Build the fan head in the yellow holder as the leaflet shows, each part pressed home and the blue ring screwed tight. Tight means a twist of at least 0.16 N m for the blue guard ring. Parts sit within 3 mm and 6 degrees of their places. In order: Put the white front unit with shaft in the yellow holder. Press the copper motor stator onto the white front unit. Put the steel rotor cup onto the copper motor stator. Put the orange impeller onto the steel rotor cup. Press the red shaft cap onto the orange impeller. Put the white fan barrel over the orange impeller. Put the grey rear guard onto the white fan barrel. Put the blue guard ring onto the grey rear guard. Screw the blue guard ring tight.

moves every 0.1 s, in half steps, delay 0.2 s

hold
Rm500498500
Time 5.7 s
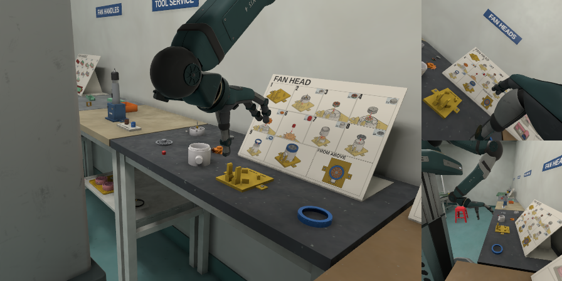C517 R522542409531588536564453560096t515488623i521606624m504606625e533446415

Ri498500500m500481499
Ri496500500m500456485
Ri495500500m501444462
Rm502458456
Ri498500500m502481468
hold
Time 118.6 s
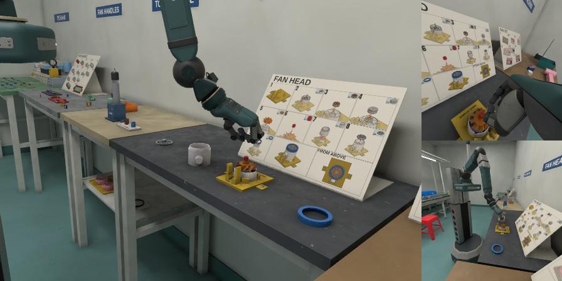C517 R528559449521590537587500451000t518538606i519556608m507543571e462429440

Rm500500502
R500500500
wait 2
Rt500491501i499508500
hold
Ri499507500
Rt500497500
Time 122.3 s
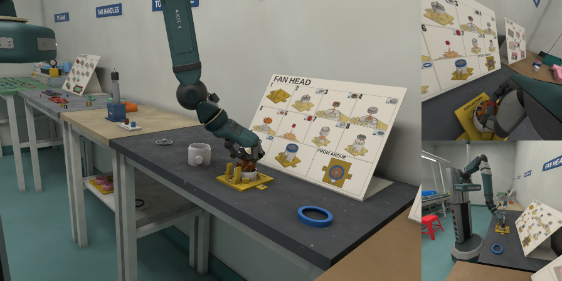C517 R530573453520591537589500454002t518534606i519558607m507543571e467443443

Rt500505498m500500497
hold
R500498500m500500497
R500496500
R500494500
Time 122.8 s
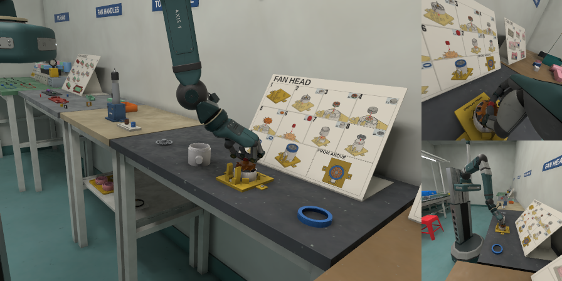C517 R530573453520591537589500454001t518534606i519557608m507544567e467443442

R500494500t501505498m500501498
R500494500
R500494500
hold
hold
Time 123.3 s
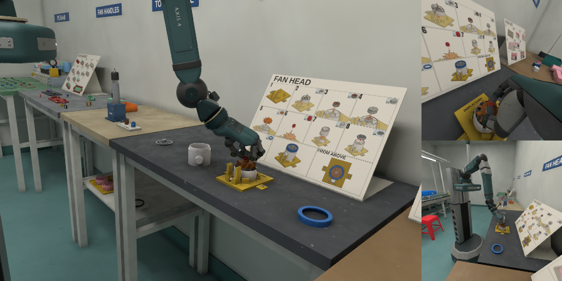C517 R530572453520591537589500454002t518534606i519557608m507544563e466442442

hold
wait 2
R500504500
R500508500
R498508501
R498508501
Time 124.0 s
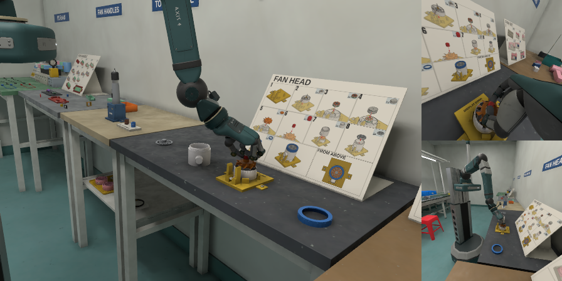C517 R530572453520591537589500454002t518534606i519557608m507545563e466442442

hold
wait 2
Rt500502499i500497498
Rt500500501i500499500
Rt500498500i500502500
Rt500495500i500504500
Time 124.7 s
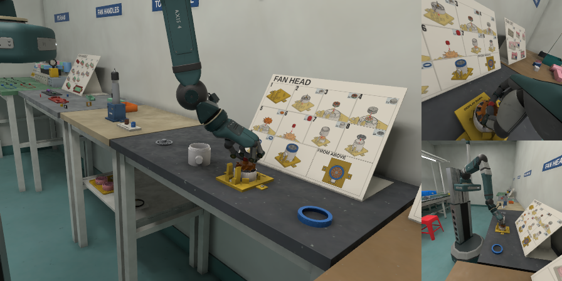C517 R530574453520591537589500454002t518534606i519557608m507545563e467443443

Rt500494500i500507500m500499503
Ri499507500m500500506
Rt500499500i499504500m500499507
Rt500501500m500500506
Rt500502500m500500505
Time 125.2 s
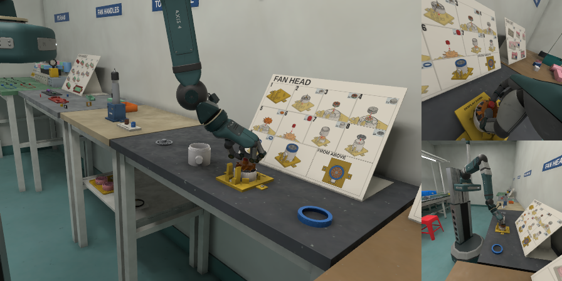C517 R530574453520591538589500454012t518528607i518565608m507544567e467443443

Ri500499500
R500496500
R500490500
R500482500m499500501
R499474498
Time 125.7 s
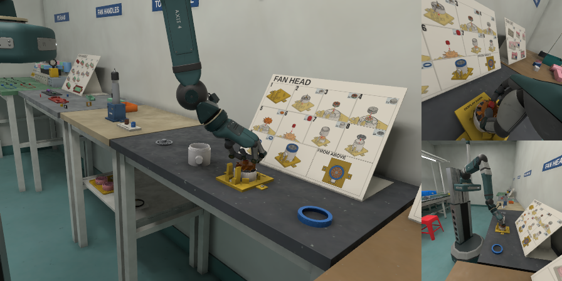C517 R530573453520591538589500454010t518529607i518565608m507544573e467443443

R499462496
R495452491500502500500
R492452486
R491462482500504500500
R492476486
